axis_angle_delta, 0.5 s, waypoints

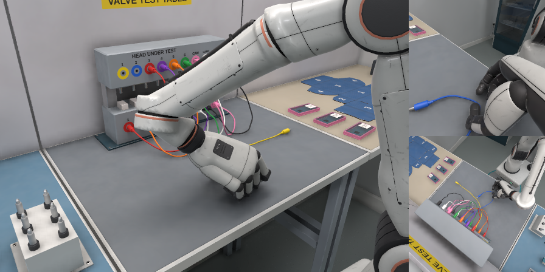R 449 47 853, 31 -40 -86, -79 -62 0, 9, tips 24 45 155, 25 89 157, 9 62 104, -14 57 93, -30 55 85. Base. Camera -83 460 1312, 77 -45 -45, -50 -87 1

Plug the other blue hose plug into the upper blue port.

position: 0.8 -0.2 1.3; gripper: 0.9; thumb: 0.0 0.0 0.0; index: 0.0 -0.1 -0.1; middle: 0.0 0.0 0.1; ring: 0.0 0.0 0.0; little: 0.0 0.0 0.0
base: 0.0 0.0 0.0
